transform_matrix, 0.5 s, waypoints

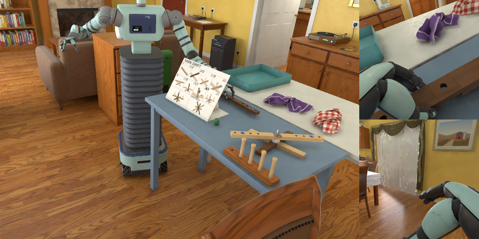R 272 -472 1112, 71 23 -66, 52 -81 28, 81, tips 13 -10 103, 18 89 104, 3 90 105. L 477 549 833, 47 12 -88, 25 -97 0, 30, tips 12 -17 104, 20 -59 105, 4 -59 105. Base. Camera 2174 -256 1606, -85 23 -47, 23 97 5
right matrix: 0.469 0.519 0.714 0.272 0.544 -0.807 0.230 -0.472 0.696 0.281 -0.661 1.112; gripper: 0.081; thumb: 0.013 -0.010 0.103; index: 0.018 0.089 0.104; middle: 0.003 0.090 0.105
left matrix: 0.846 0.254 0.468 0.477 0.222 -0.967 0.123 0.549 0.484 0.000 -0.875 0.833; gripper: 0.030; thumb: 0.012 -0.017 0.104; index: 0.020 -0.059 0.105; middle: 0.004 -0.059 0.105
base: 0.000 0.000 0.000

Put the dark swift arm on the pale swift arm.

right matrix: 0.469 0.519 0.714 0.272 0.543 -0.808 0.230 -0.472 0.697 0.280 -0.661 1.111
left matrix: 0.838 0.254 0.483 0.475 0.222 -0.967 0.124 0.552 0.499 0.003 -0.867 0.913; gripper: 0.015; thumb: 0.014 -0.041 0.097; index: 0.018 -0.047 0.102; middle: 0.005 -0.046 0.101
